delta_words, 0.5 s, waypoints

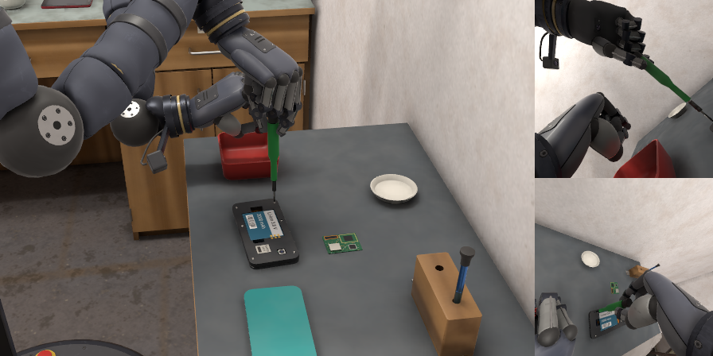R 5 469 832, -1 99 -12, 90 -5 -43, 3, tips 16 34 124, 16 59 125, 6 45 63, -10 43 56, -22 42 50. L 16 527 946, 85 49 19, -51 86 6, 0, tips 21 -44 80, 18 -48 125, 6 -43 74, -10 -40 67, -22 -39 60. Base. Camera 1489, 0 56 83, 100 1 0

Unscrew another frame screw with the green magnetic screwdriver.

R up 2 tipaway 0 close 3t502519493i503482493m500500500r500499500l500500500 L right 0t500500499i500500500m500500500r500500500l500500500 B500500500
